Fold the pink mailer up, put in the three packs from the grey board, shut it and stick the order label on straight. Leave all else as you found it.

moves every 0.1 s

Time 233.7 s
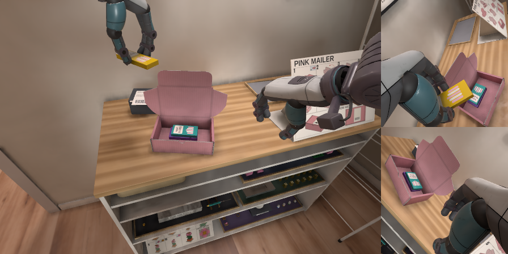C541 R552576342510597522449487585051t521522653i530594654m506594655e659558258 L464542368499600500439500421035t521469654i530414655m506414654e353505285 E504541

Le499523509
Le500524510
Le501523510
Le502522510
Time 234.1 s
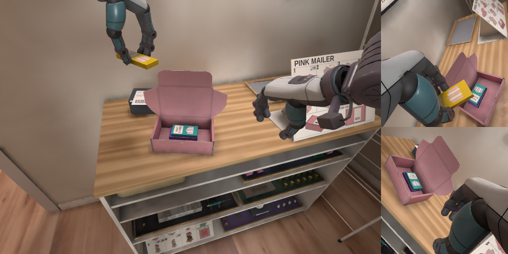C541 R552576342510597522449487585051t521522653i530594654m506594655e659558258 L464542368500600500439500421035t521469654i530414655m506414654e353515289 E504541

Le502524510
Le502523509
Le504522510
Le504524511
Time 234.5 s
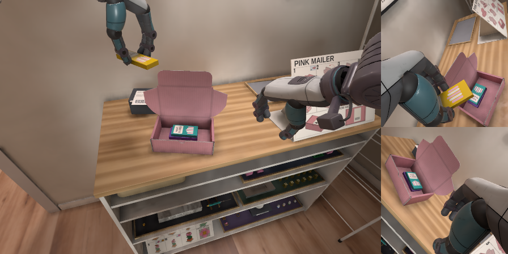C541 R552576342510597522449487585051t521522653i530594654m506594655e659558258 L464542368500600500439500421035t521469654i530414655m506414654e354524293 E504541

Le506524510
Le506524510
Le507523510
Le507525510
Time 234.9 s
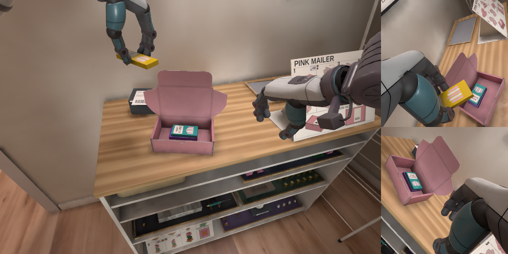C541 R552576342510597522449487585051t521522653i530594654m506594655e659558258 L464542368500600500439500421035t521469654i530414655m506414654e357534297 E504541

Le508525510
Le510526511
Le511526511
Le512527511
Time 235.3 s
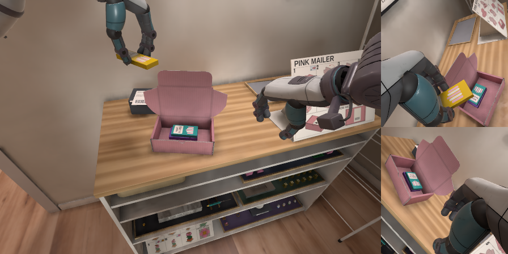C541 R552576342510597522449487585051t521522653i530594654m506594655e659558258 L464542368500600500439500421035t521469654i530414655m506414654e360544301 E504541

Le516527513
Le516527512
Le512520509
hold
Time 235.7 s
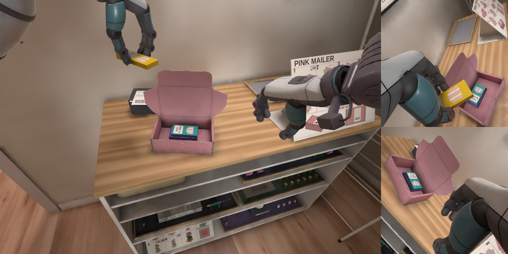C541 R552576342510597521449487585051t521522653i530594654m506594655e659558258 L464542368500600500439500421035t521469654i530414655m506414654e366553305 E504541

hold
hold
hold
hold
L513512501501493499500
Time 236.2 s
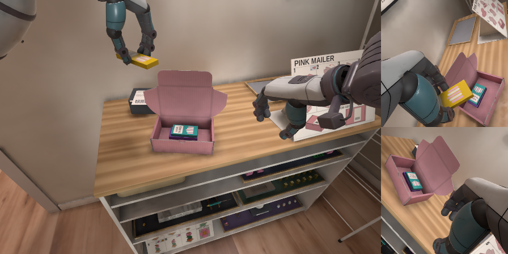C541 R552576342510597522449487585051t521522653i530594654m506594655e659558258 L464542368499600500439500421035t521469654i530414655m506414654e366554305 E504541

L526524503503486499500
L535532503504483499500
L535532504504483499500
L532536504504483498500
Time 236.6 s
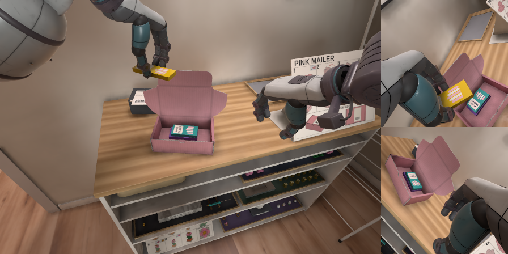C541 R552576342510597521449487585051t521522653i530594654m506594655e659558258 L476552369501600504456504410035t521469654i530414655m506414654e371558309 E504541

L529541505504484498500
L524545507504485499500
L521547508504487499500
L518548509503488499500e513524502
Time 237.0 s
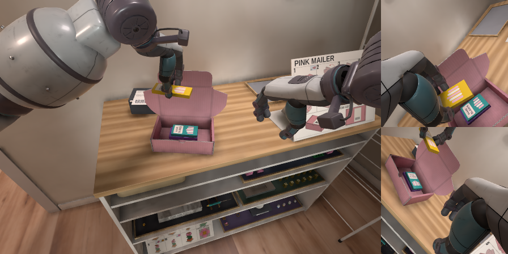C541 R552576342510597522449487585051t521522653i530594654m506594655e659558258 L486569372501600509476509403035t521469654i530414655m506414654e379567312 E504541

L515549509503489499500e512524500
L513550509503490499500e511525498
L511551509503492499500e510528496
L508550512502494500500e507525495
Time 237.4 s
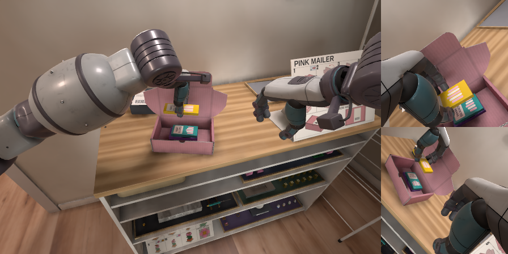C541 R552576342510597522449487585051t521522653i530594654m506594655e659558258 L491587375501599512489512401035t521469654i530414655m506414654e383578312 E504541

L505547512501496500500e505522494
L503530509
L500513503
hold
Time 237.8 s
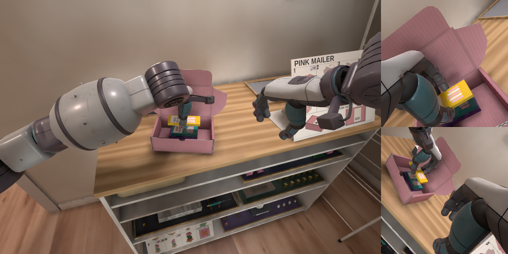C541 R552576342510597521449487585051t521522653i530594654m506594655e659558258 L493602379501599513494513401035t521469654i530414655m506414654e385584310 E504541

hold
L500499500
hold
hold
L501499501
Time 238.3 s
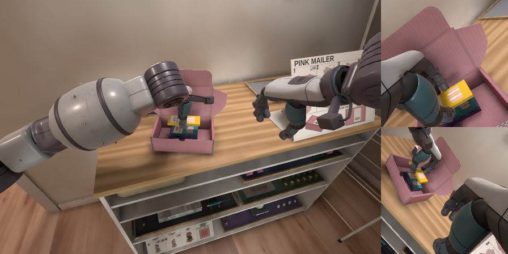C541 R552576342510597522449487585051t521522653i530594654m506594655e659558258 L493602379501599514494514401035t521469654i530414655m506414654e385584310 E504541

hold
L501499500
hold
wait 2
L500515502500501500500
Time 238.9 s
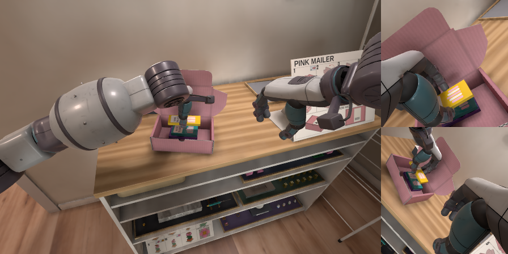C541 R552576342510597522449487585051t521522653i530594654m506594655e659558258 L493602379501599514494514401035t521469654i530414655m506414654e385584310 E504541

L500529503
L500533503500501500500
L500523501
L500515500e497504496
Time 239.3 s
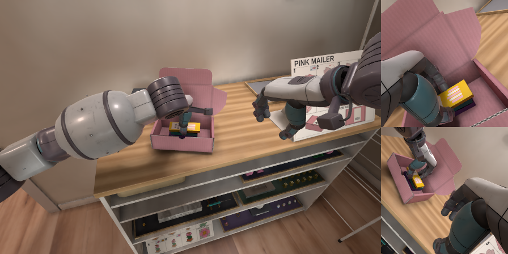C541 R552576342510597522449487585051t521522653i530594654m506594655e659558258 L493612380501599514492514401035t521469654i530414655m506414654e384589308 E504541

L500512499t501493498i500504499
L500506500t500498500i500501500m500501500
Lt500501500i500499500m500499500
L500500501
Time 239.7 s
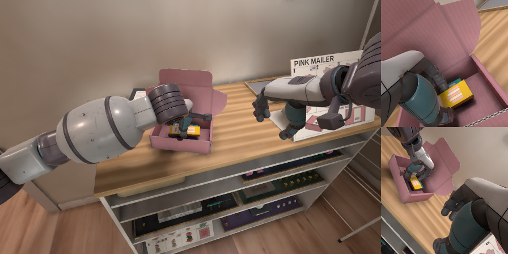C541 R552576342510597522449487585051t521522653i530594654m506594655e659558258 L493615380501599514492514401037t521471654i530413655m506413654e384589307 E504541

Li500499500m500499500
Lt500501500i500499500m500498500
Lt500503500i500497500m500496500
Lt500507500i500494500m500493500
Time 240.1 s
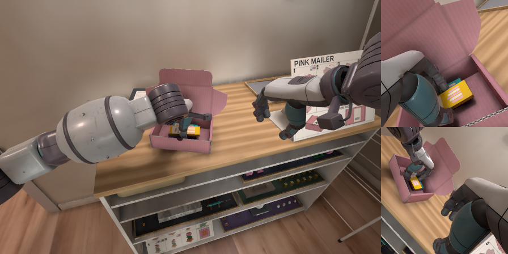C541 R552576342510597522449487585051t521522653i530594654m506594655e659558258 L493615380501599514492514401039t521472654i530412655m506412654e384589307 E504541

Lt500506500i500495500m500493500
Lt500503500i500498500m500494500
hold
Li500501500
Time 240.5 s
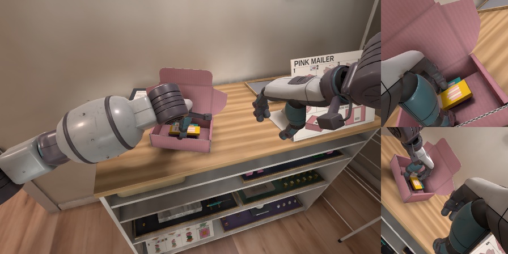C541 R552576342510597522449487585051t521522653i530594654m506594655e659558258 L493615380501599514492514401051t521477654i530407655m506404655e384589307 E504541

hold
hold
L499478498m501500500
L497458496500503500500t500501500i500499500m501499500
L492453493501509501500m500501500e486474503
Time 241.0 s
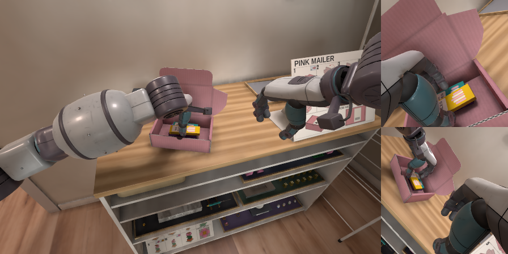C542 R552576342510597521449487585051t521522653i530594654m506594655e659558258 L493607380501599514491514401051t521477654i530407655m506403655e384586308 E504541

L486469490500515502500m500502500
L481479491501518502500i500499500
L481485491500520501500m500502500
L481488492500520501500
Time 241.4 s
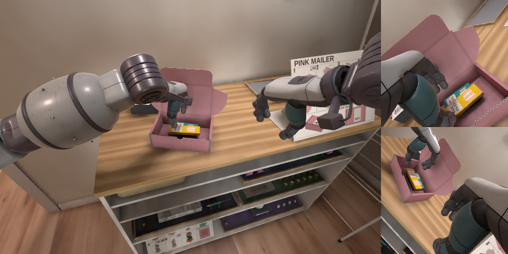C541 R552576342510597522449487585051t521522653i530594654m506594655e659558258 L488598377502599515472515405052t521478654i530406655m506405654e373579304 E504541

L482489493500520501500
L482490495500520501500
L482492497500520500500
L482493500499520499500
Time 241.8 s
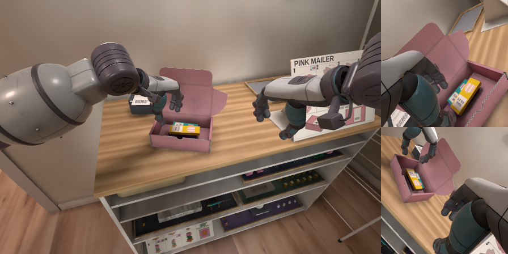C541 R552576342510597522449487585051t521522653i530594654m506594655e659558258 L481593374504599515447515417052t521478654i530406655m506406654e362573297 E504541

L482495501499520499500e481487485
L482495504499520499500
L483495505499520499500
L483495506499520499500
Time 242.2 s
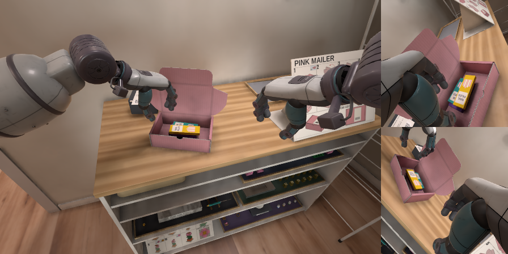C541 R552576342510597522449487585051t521522653i530594654m506594655e659558258 L473590374509599513424515437052t521478654i530406655m506406654e356569291 E504541

L483496507499519499500
L483497507498519498500
L483497507498519498500
L483495508499520498500
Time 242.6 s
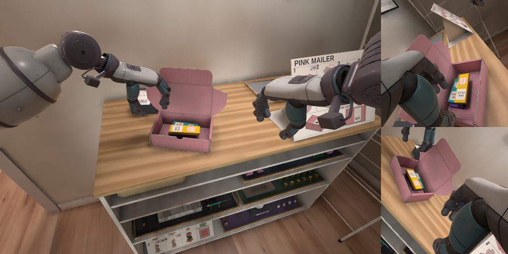C541 R552576342510597522449487585051t521522653i530594654m506594655e659558258 L467589376513599509412516456052t521478654i530406655m506406654e355569290 E504541

R498501501500499500500t500498500i500501500m500501500 L482494510499519496500
R485506507499493500500t500495500i500505500m500505500 L479493513497516492500e506504505
R471511515497486499500t500492500i500508500m500508500 L477492516496511488500e505505503
R461515520496482499500t500490500i500511500m500511500 L478491519495504485500e503508500
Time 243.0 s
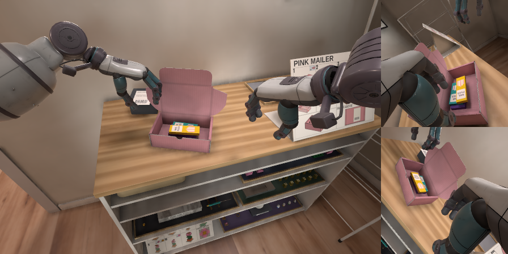C541 R546578345509597521441488580060t521518653i530598654m506599655e655560264 L459585382525597502405525479052t521478654i530406655m506406654e357571292 E504541

R459516521496482499500t500489500i500511500m500511500 L482493519494498484500e501511496
R460516519497482499500t500488500i500511500m500511500 L486494516494492484500
R461514518497481499500t500488500i500511500m500511500 L490493513494489485500
R462514518497481500500t500488500i500511500m500511500 L491494511494488485500
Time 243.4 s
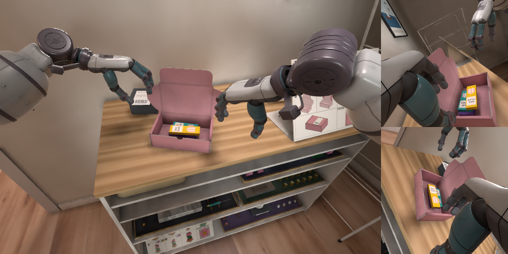C541 R530585352506598518423493563088t521504653i530613655m506613655e645565278 L454582388546589497415543470052t521478654i530406655m506406654e357575289 E504541

R461514519497482500500t500489500i500510500m500511500 L492494511494488486500
R461515520497482500500t500489500i500510500m500511500 L493496512494487486500
R461515520497482499500t500490499m500511500 L493496512494487486500
R461515519497482499500t500490497i500510497m500511498e465506532 L493496511494487486500e492509485
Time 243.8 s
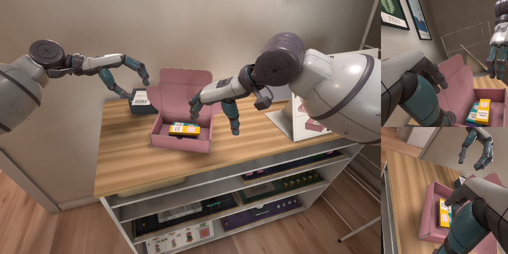C541 R515591360503599514409497542117t521489653i530626654m506627655e632570292 L452579393562578499431555452052t521478654i530406655m506406654e355580284 E504541

R461514518497482499500 L493495510494487486500
R460514519497481499500t500495498m500504498 L494495510495487486500
R461517519497482499500 L494496510495487486500
R468523516498485500500 L494496510494487486500
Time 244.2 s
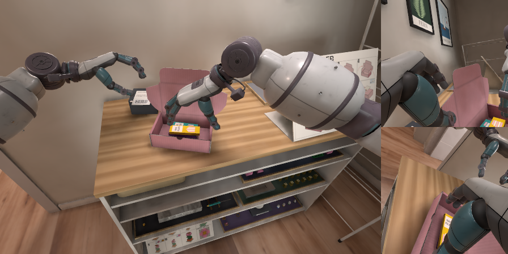C541 R501596366502599511402500520119t521482650i530633652m506634653e616572304 L450577396574567505449561439052t521478654i530406655m506406654e352583279 E504541

R477527512499490500500 L494496510494488487500
R489521505499495500500t501501500 L497497505497492491500
R496508502500498500500
hold
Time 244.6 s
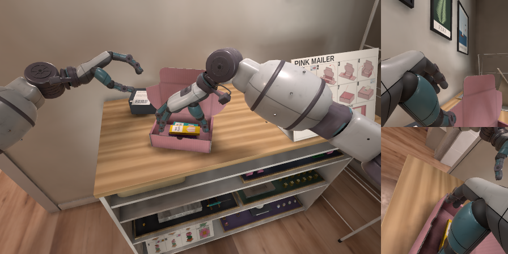C541 R493604370501600508400500507119t522482650i530634652m506634653e609576307 L448575400582555512468563429052t521478654i530406655m506406654e351586275 E504541

hold
hold
hold
hold
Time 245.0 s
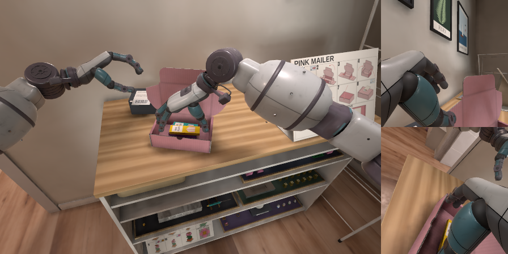C541 R493604370501600509400500507119t522483650i530634652m506634653e609576307 L448575400582555512468563430052t521478654i530406655m506406654e351586275 E504541

hold
L500501500
hold
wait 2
R499514503500502500500
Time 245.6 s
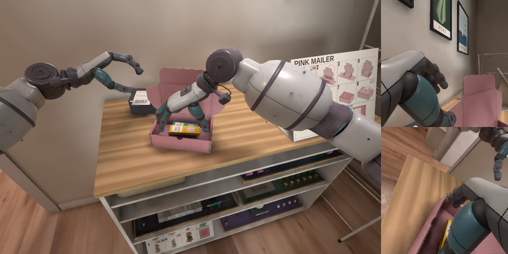C541 R493604370501600509400500507119t522482650i530634652m506634653e609576307 L448575400582555512468563430052t521478654i530406655m506406654e351586275 E504541

R497528506500504500500e499510497 L503499500
R496539508500506500500 L515500503499501500500
R496536509500505500500 L528500505499502500500e509498516
R498531506500503500500 L537500506499503500500
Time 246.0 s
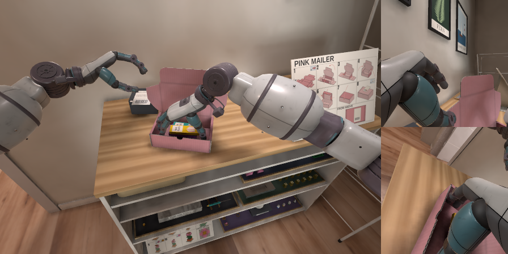C541 R491616373502600508401500514119t522482650i530634652m506634653e608581306 L454575401583556510467562429052t521478654i530406655m506406654e354586278 E504541

R500524503 L538498506499503501500
R500517499501501499500 L537498506499503501500
R501513499500501498500 L536498505500503500500
R502514499500500497500 L530500503503504501500
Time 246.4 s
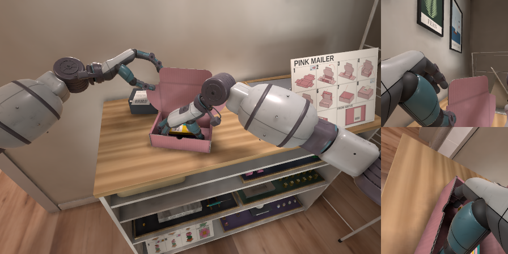C541 R491623374502600509401500515119t522482650i530634652m506635652e607584305 L468574403583556506463561430052t521478654i530406655m506406654e360587287 E504541

R502517500499500496500 L522500502507505502500e515505513
R501517500 L512500500511507503500e513508509
L505501498515508503500e513512506
Rm500498503 L502503498517509504500
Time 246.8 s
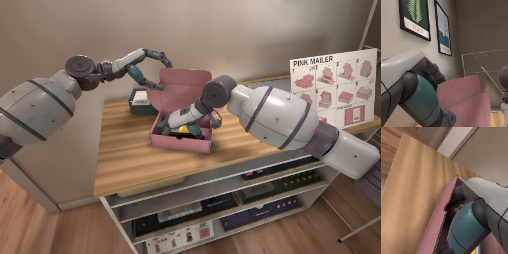C541 R491624375501599510401499516119t521482650i530634651m505636651e608585305 L475574403581559507455569443052t521478654i530406655m506406654e366591292 E504541

Ri500499500 L502501498518510504500
R501516500497500494500m501498503 L503500497517510504500
Rt500501500m501498503 L503501497517510504500
L501501497517509503500
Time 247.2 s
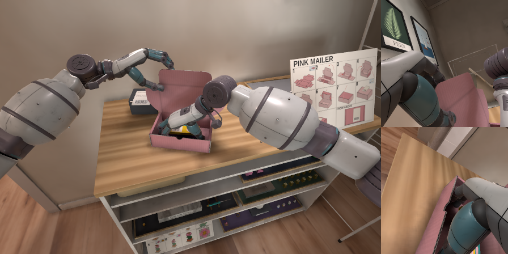C541 R491624375500599511401499516119t521482650i530634651m505635651e608586305 L476574401578561511445577468052t521478654i530406655m506406654e371595294 E504541

Rm501497503 L500502497517509501500e512508505
Rm501497503 L500504496517509499500
L499505496518510497500t499500499
Rm501497503 L499507496518510497500
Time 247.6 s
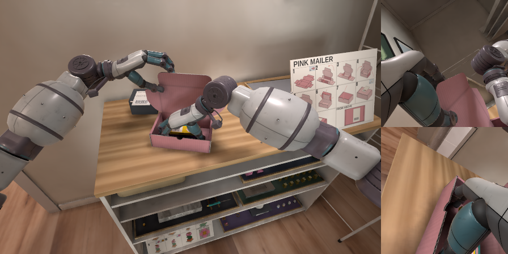C541 R491624375500599511401498516119t521482649i530634651m505635652e608586305 L476574399580558516442581491053t524479654i529405655m506406654e376600295 E504541

L499507496518510498500t496500499
Rm501496503 L500508497518510499500t494500500i501502500
L501510497518510501500t492500500i501503500e512503508
Rt501502501 L502511497518510504500t490501500i502504499e507497509
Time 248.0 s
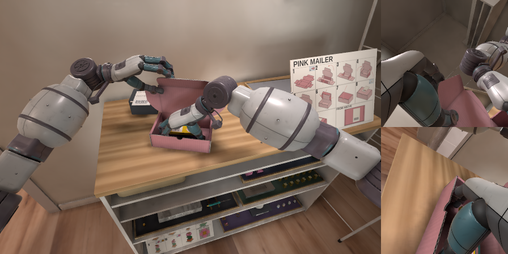C541 R491624375500599511401498516119t521482649i530634651m505635652e608586305 L475575396583552519445581519052t527477653i529404655m506406654e381604297 E504541

Rm502496503 L502511498517508508500t490501500
Rt502502501 L504511498517506511500t490503500
L505510499516504513500t490504500
L506511499515501514500t491506500
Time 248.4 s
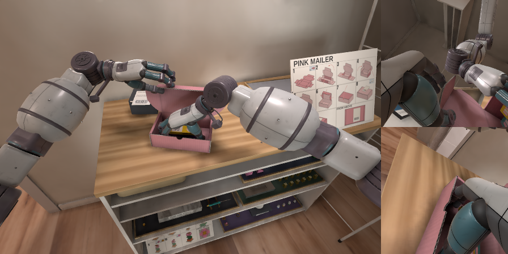C541 R491623375500599511401498516119t521482650i530634651m506635652e608586305 L476578394578557526438565543048t521474653i530407654m506406654e381601299 E504541

Rm502495503 L506511499514499515500i501501501
L506511500513496516500t495507500i501501501
L505511501511495515500t498507501
L503512503504496509500t499506501
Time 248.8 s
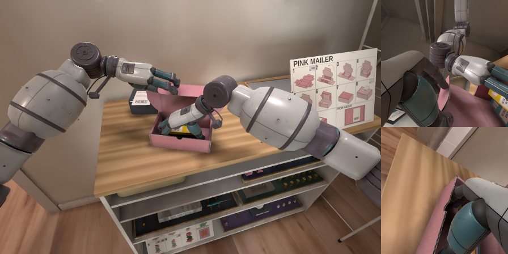C541 R491623375500599511401498516119t521482650i530634651m506635652e608586305 L478582393564566540425543550051t516478653i530407655m506406654e376596298 E504541

L500513506497498501500t501505501e499500499
L497516509491500493500t502503500i501500500e506508499
Rm502494503 L496518510488502489500t502502500e511513499
L497518511487500490500t502501500i500501500
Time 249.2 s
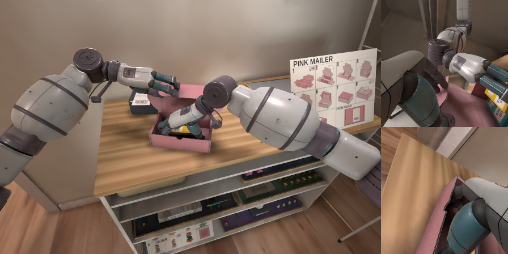C541 R491624375500599511401498516119t521482650i530634651m506635652e608586305 L477586394568565535427551546055t518481653i531405655m506406655e378599298 E504541

L500516513488498494500t502500500
Rm501494503 L502514514490495498500
L501512513492496500500t502499500i499502500m500501500
Rm501493503 L494505499498500498500t501494499i499504499m500503499
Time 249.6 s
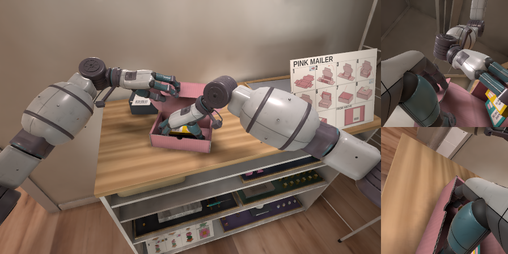C541 R491624375500599511401498516119t521482650i530634651m506635652e608586305 L478590398570565529429561536056t520481654i530407655m506402655e381601298 E504541

L483497485503505496500t501492499m500504499
L468493484503503499500t501494499e478498484
L458491492500499504500t500502500i500497500m500504500e470486485
L452493501497494508500m500504500e467478486
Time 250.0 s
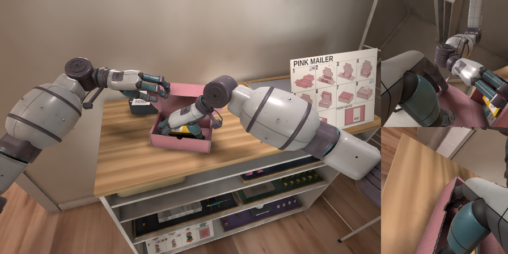C541 R491623375500599511401498516119t522482650i530634651m506635652e608586305 L468586392572563529431560540048t522475653i530409654m505403654e374600293 E504541

L455495504496492510500m500504500e470477488
L470497505497494507500m501504500e481484492
Lm500502500
Rt501502500 L499502503m500499500
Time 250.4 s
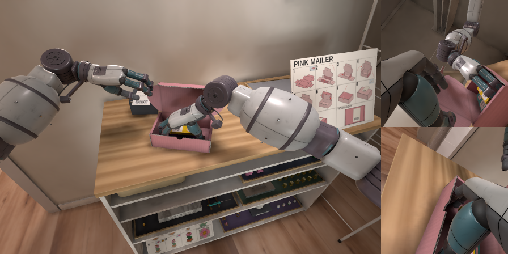C541 R491623375500599511401498516119t522482650i530634651m506635652e609586305 L455585392564570532423555533051t521478653i530406654m506407655e366594290 E504541

hold
hold
Rm501492503
hold
L499503504
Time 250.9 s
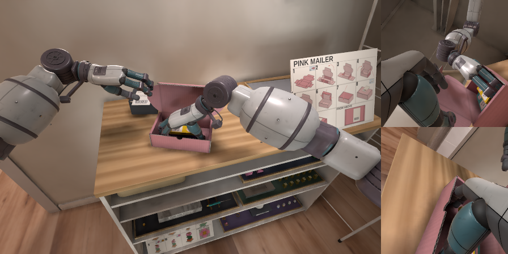C541 R491623375500599511401498516119t522482649i530634651m506635652e608586305 L455585392564570532423555532051t521478653i530406654m506406655e366594289 E504541

Rt500502501 L498504504
hold
Rm502492502 L499503503
hold
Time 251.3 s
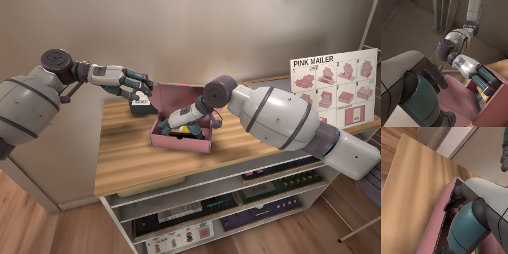C541 R491623375500599511401498516119t522482650i530634651m506634652e608586305 L455585393564570532423555532051t521478653i530406654m506406655e366594290 E504541

hold
L498503505494495498500t500499500
L497503507489490496500m500501500
Rm501492503 L495504508486487494500
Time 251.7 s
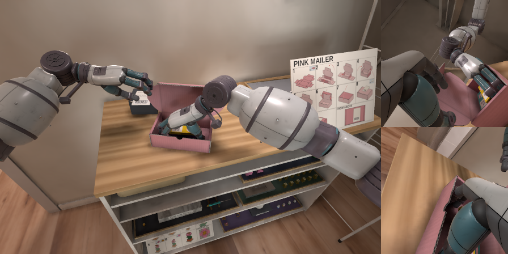C541 R491623375500599511401498516119t522482650i530634651m506635652e608586305 L454586394563571531423559524051t521478653i530406654m506406655e365595288 E504541

Rm501492504 L495504508486487494500
L496505508486487494500
L496504508486487494500
L496505508486487494500e489499487
